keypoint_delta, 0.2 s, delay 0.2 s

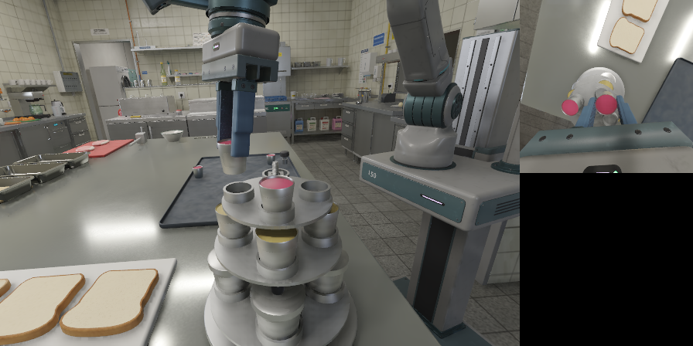R -37 68 308, -12 99 -7, -49 0 87, 36. Camera 1170, -2 33 94, 100 5 0

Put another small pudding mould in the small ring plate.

R504504490495500508505500491
